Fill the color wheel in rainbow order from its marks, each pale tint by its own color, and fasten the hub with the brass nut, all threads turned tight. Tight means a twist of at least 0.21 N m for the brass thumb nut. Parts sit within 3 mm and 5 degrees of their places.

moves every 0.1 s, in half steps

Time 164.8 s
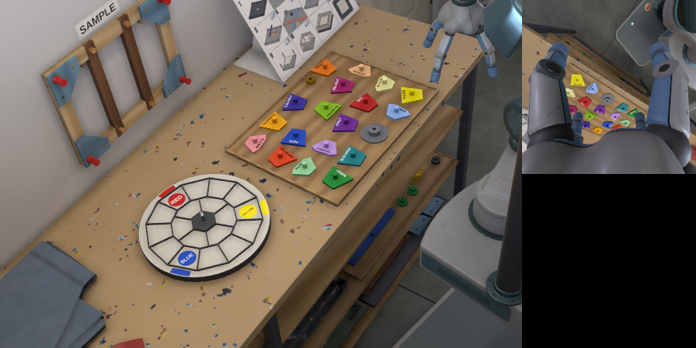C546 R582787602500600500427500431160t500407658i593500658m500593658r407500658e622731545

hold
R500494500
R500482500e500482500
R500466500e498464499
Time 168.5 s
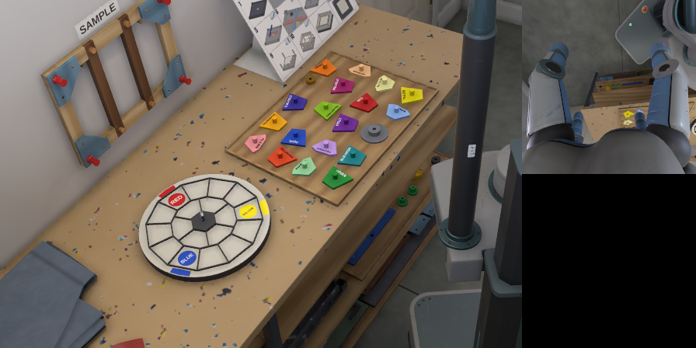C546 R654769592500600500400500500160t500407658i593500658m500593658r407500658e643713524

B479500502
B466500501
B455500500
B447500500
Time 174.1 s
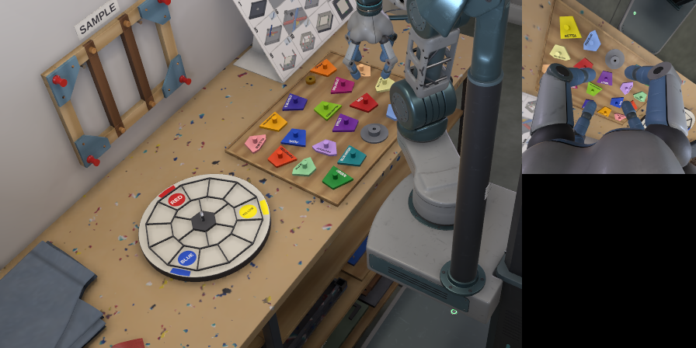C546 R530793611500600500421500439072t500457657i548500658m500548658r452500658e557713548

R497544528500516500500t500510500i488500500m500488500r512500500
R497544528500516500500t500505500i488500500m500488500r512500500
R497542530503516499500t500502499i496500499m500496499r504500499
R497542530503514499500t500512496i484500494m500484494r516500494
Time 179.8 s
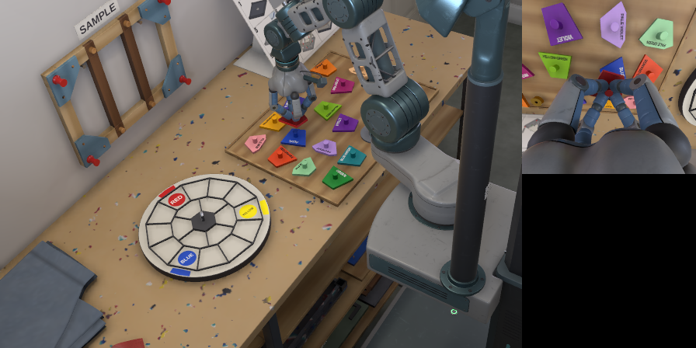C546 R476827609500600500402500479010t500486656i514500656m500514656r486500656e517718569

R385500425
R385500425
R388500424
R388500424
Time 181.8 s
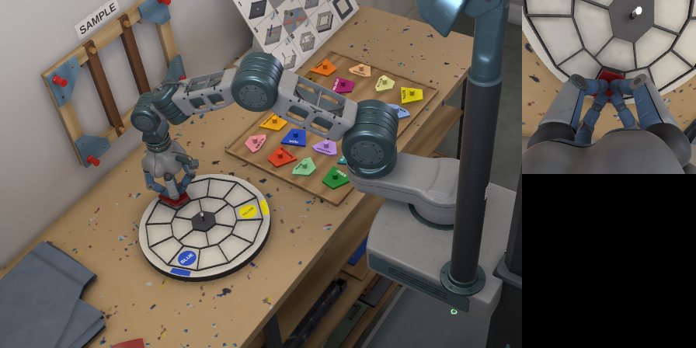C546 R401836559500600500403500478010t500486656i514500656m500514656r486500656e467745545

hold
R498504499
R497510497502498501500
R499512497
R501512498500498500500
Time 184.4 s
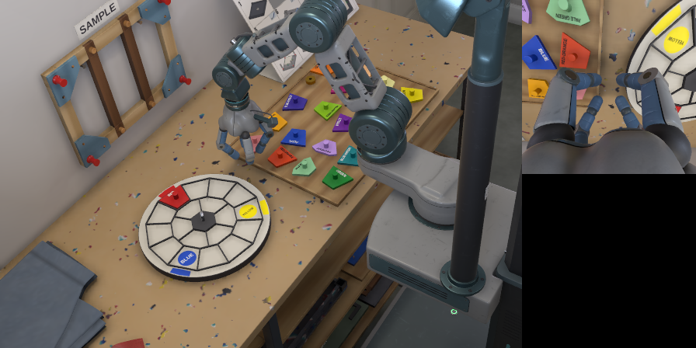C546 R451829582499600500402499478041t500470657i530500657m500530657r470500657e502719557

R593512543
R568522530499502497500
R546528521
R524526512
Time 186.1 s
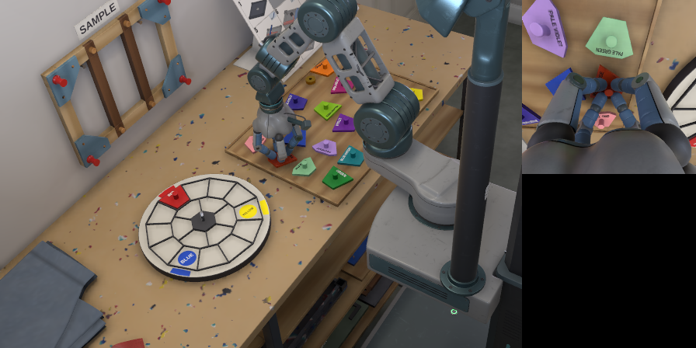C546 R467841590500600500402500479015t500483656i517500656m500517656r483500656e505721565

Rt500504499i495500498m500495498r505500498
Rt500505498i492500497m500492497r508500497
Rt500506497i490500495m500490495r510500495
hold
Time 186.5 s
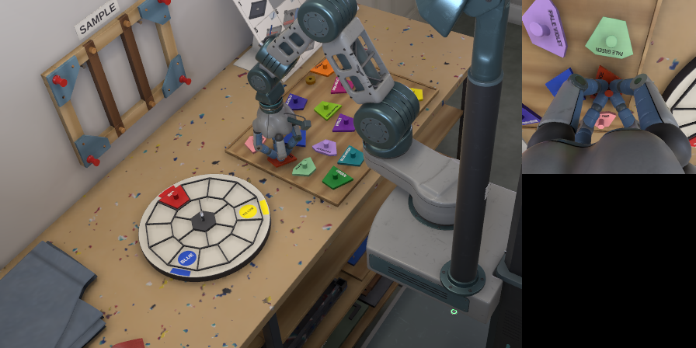C546 R467841590500600500402500479010t500485656i514500656m500514655r485500656e505721565

R500494500i492500496m500492496r508500496
R500484500
R500468500
R498454499
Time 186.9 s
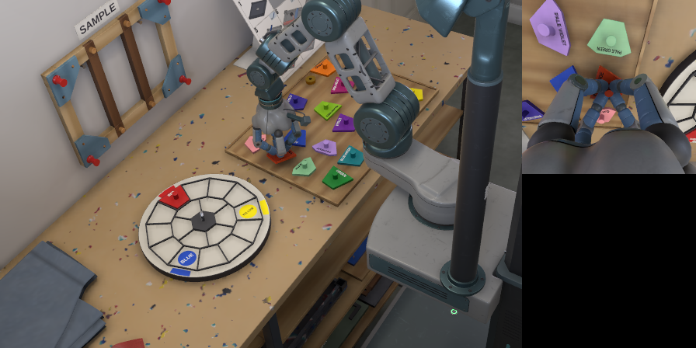C546 R467837590500600500402500479010t500485656i514500655m500514655r486500655e507719563

R485448493500496500500
R469450486500490500500
R447464475500476500500
R427478466500462500500
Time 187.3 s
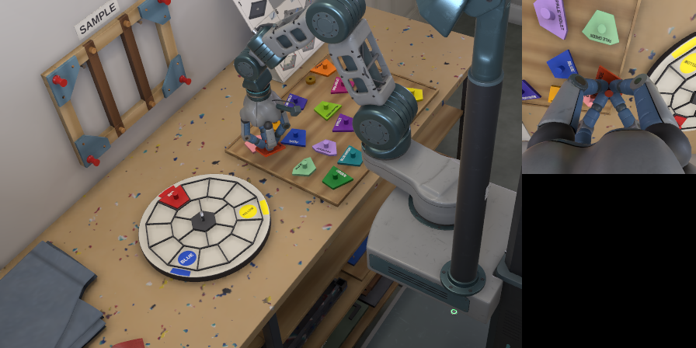C546 R459827586500600500405500468010t500485656i514500655m500514655r486500655e509717559

R409490458500448500500
R396496452500438500500
R388500449500434500500
R386502449500432500500
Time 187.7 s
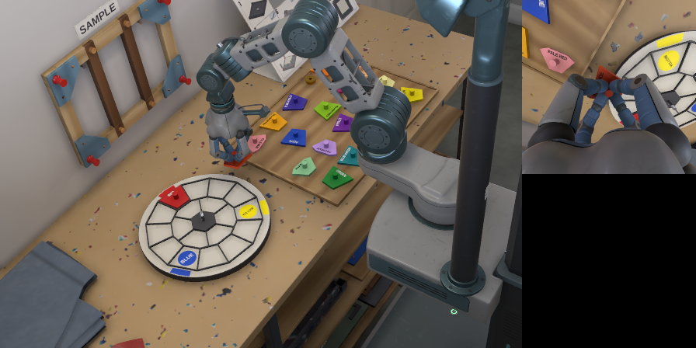C546 R437827576501600500429501429010t500485656i514500655m500514655r486500655e496722556

R392502450499432502500
R402504454499434502500
R419512463499444502500
R436522471499454502500
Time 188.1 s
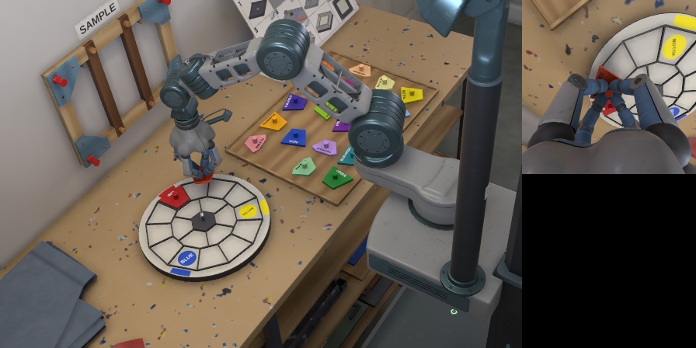C546 R418829567501600500467500406010t500485656i514500655m500514655r486500655e482731552

R461528483501470503500
R480530491501484503500
R492526498
R498520499
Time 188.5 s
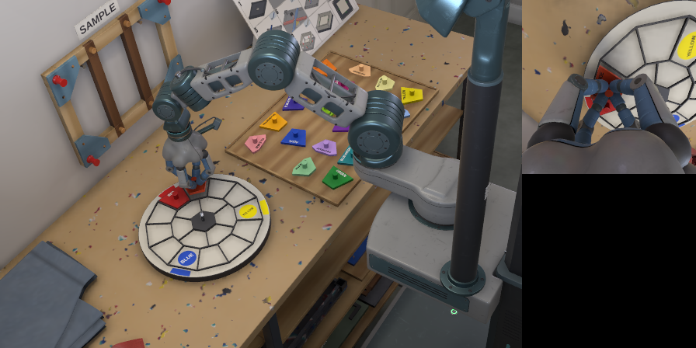C546 R413834565500600500478500403010t500485656i514500655m500514655r486500655e476737551

R500512500
R502506501
hold
hold
hold
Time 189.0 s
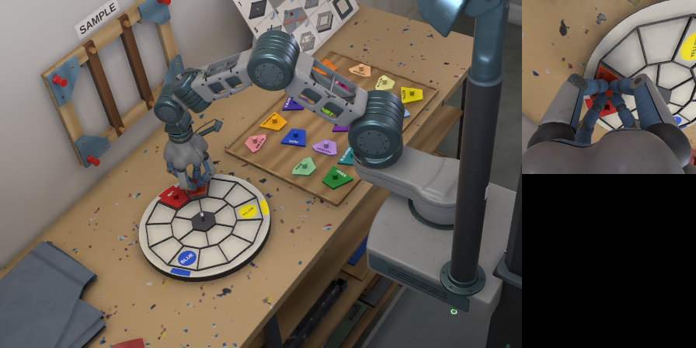C546 R413836565500600500477500403010t500485656i514500655m500514655r486500655e476737551

R500506500
R500510500
R500512500
R500512500
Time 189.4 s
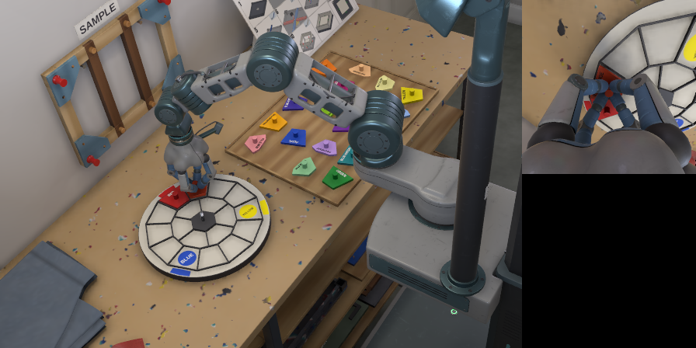C546 R413838565500600500477500403010t500485656i514500655m500514655r486500655e475738551

R502512501
R502510501
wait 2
R500502500t500502499i496499498m500496498r504499498
R500498500t500499500i500500501m500501500r499500500
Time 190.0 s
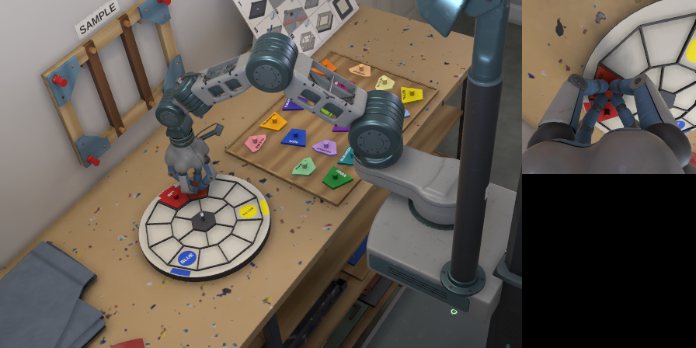C546 R413839565500600500477500403010t500486655i514500655m500514655r486500655e475738551

R500492500t500498500i502500500m500502500r498500500
R500480500t500496500i504500500m500504500r496500500
R502464501t500489501i512500500m500511501r489500501
R503454503t500487501i513500501m500513501r487500501
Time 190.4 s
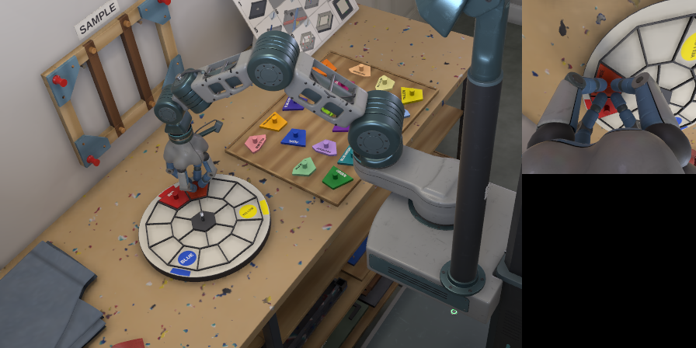C546 R413835565500600500477500403020t500480656i519500656m500519656r480500656e476737551

R512460514t500490501m500510501r490500501
R522472528i506500501m500506501
R538488550500502500500r497500501
R552496567
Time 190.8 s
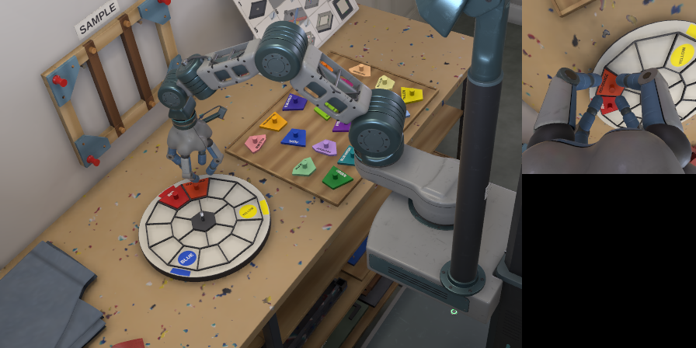C546 R417829569500600500477500403040t500470657i529500657m500529657r471500657e481732554

R569500587498502499500
R577500600498502499500
R583500607
R583498607500502500500
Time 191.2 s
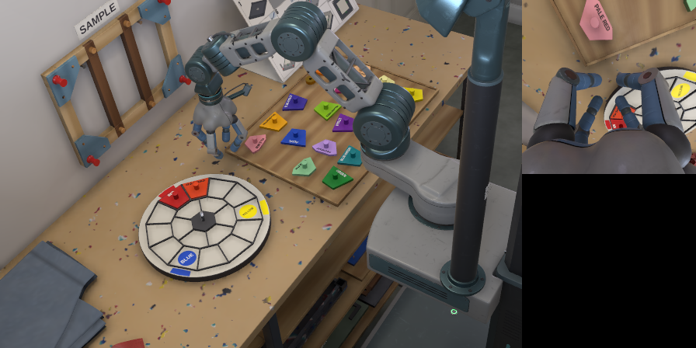C546 R434829591500600500476499403041t500470657i530500657m500530657r470500658e491729565

R583498607
R583500607501504498500
R583500607
R583500607
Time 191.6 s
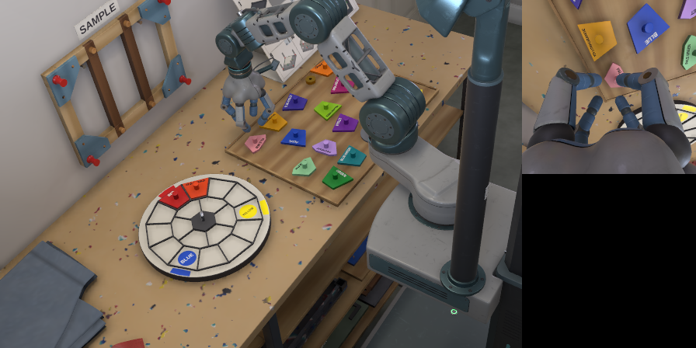C546 R451829614500600500474500404041t500470657i530500657m500530657r470500658e502728576

R583500607502502501500
R583500607
R583500607500502500500
R583500607500504500500
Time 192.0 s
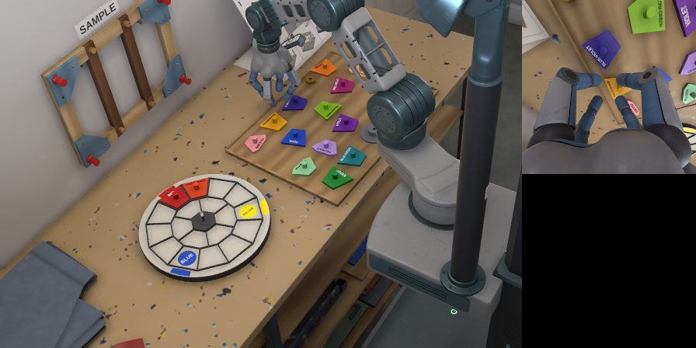C546 R469829636500600500473500404041t500470657i530500657m500530657r470500658e511731588

R583500607
R582500604
R584500605500502500500
R580502604500504500500
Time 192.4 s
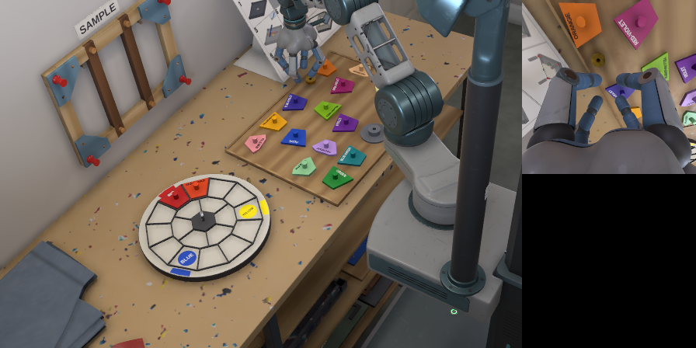C546 R487828659500600499471499404041t500470657i530500657m500530657r470500658e520738601

R571506592
R561512578503502499500
R544520558
R529528539
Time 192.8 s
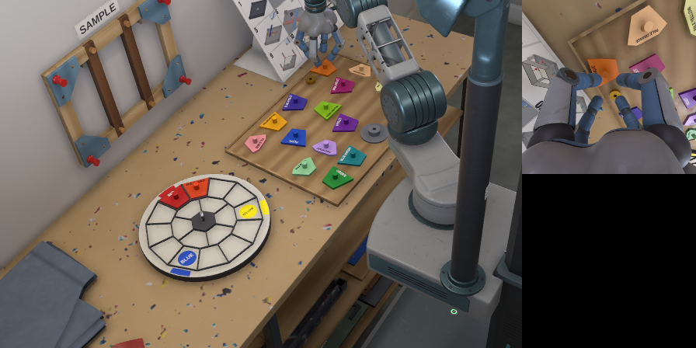C546 R500831676500600500469500405041t500470657i530500657m500530657r470500658e526749611

R515528519
R504522506
R499514502
hold
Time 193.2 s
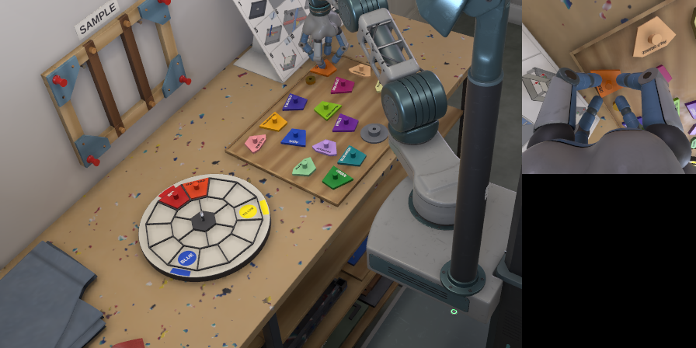C546 R502836678500600500469500405041t500470657i530500657m500530657r470500658e527753613

hold
hold
R498516499t500505500i495500500m500495500r506500500
R498532499t500511500i489500500m500489500r512500500
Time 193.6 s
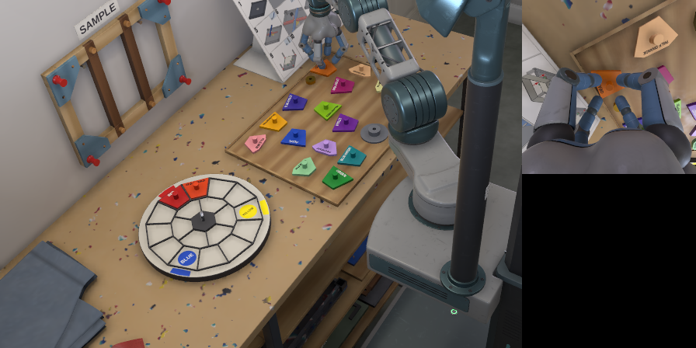C546 R502837678500600500469500405039t500471657i529500657m500529657r471500658e527754613

R500530500t500511500i489500500m500488500r512500500
R499516502t500511500i488500500m500488500r512500500
R500506500t500502499i496500498m500496498r504500498
Rt500505498i492500496m500492496r509500496
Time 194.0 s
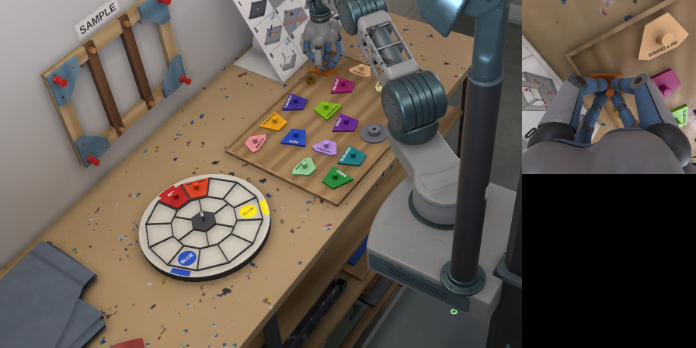C546 R502841679500600500469500405014t500484657i517500657m500517657r484500657e526756614

Rt500506496i489500494m500489494r511500494
Rt500506497
Rt500505498
R500498500
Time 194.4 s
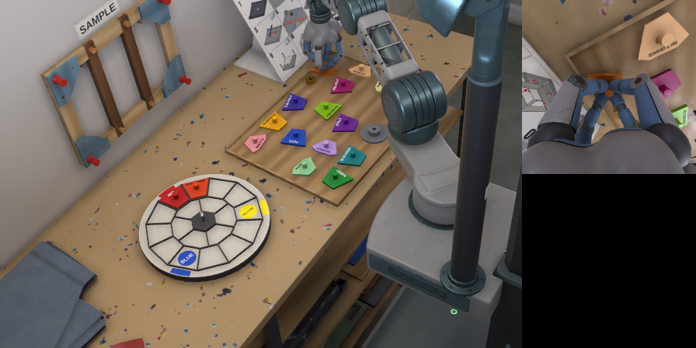C546 R502842678500600500469500405010t500486655i515500655m500514655r486500656e526756614

R500492500
R500484500
R500468500
R497454497
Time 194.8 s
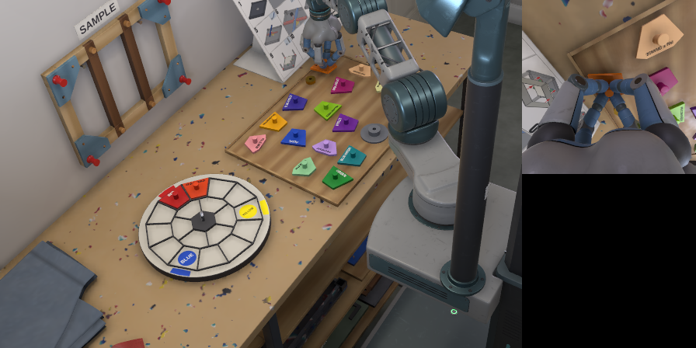C546 R502838679500600500469500405009t500486656i515500655m500514655r486500656e526754613

R490448484500502500500
R481450469500506500500
R465462447500510500500
R452476428498516499500
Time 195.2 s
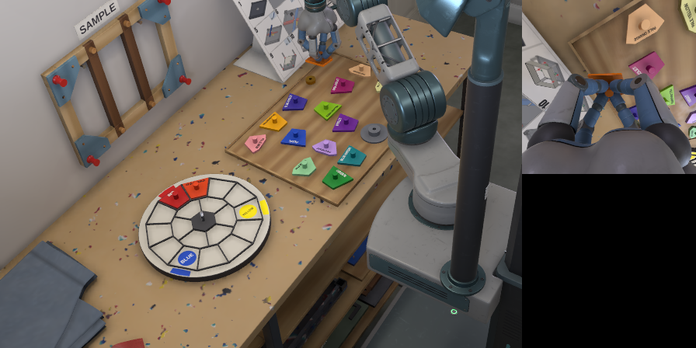C546 R499829674500600501466501406009t500486656i515500655m500514655r486500656e525744608

R440488407498522499500
R433496394500528500500
R427500386500530500500
R427500386498530499500
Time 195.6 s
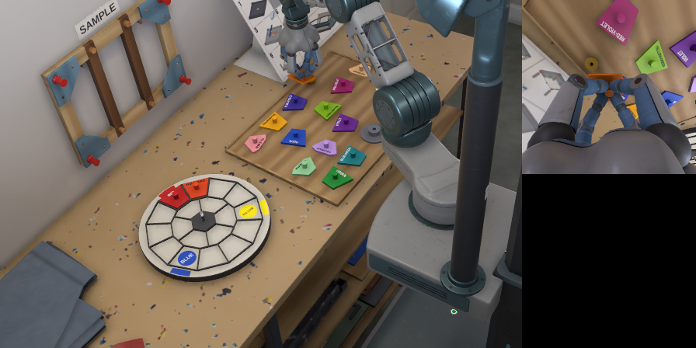C546 R484827651500600501448501415009t500486656i515500655m500514655r486500656e519732594

R425500386498528499500
R427500386498530499500
R427500386498530499500
R427500388500530500500
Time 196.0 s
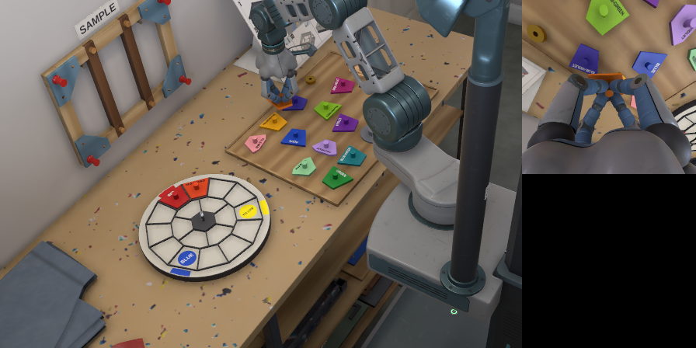C546 R469827627500600500431500428009t500486656i515500655m500514655r486500656e511726581

R427498388500530500500
R427498386498530499500
R427500386498530499500
R425500388500530500500
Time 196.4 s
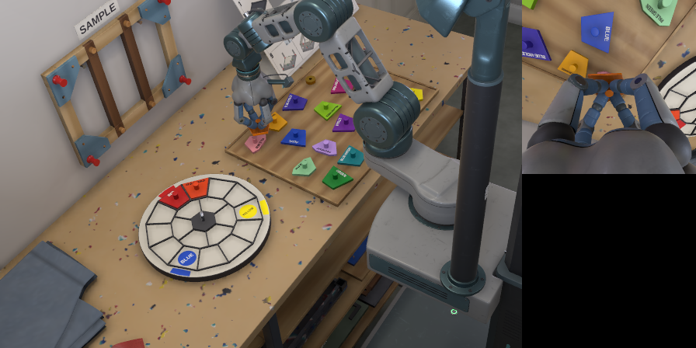C546 R453827603500600500417501445009t500486656i515500655m500514655r486500656e502723567

R425500388500530500500
R427500388497530501500
R432502392497530501500
R438504400500528500500
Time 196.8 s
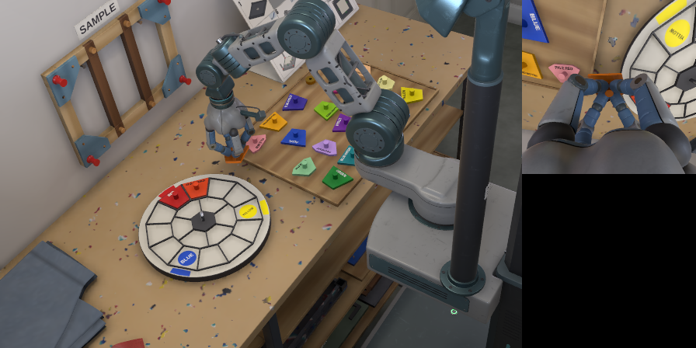C546 R439827582500600500408500462009t500486656i515500655m500514655r486500656e493723555

R447512418500524500500
R459520438499520502500
R476528465499514502500
R487530481
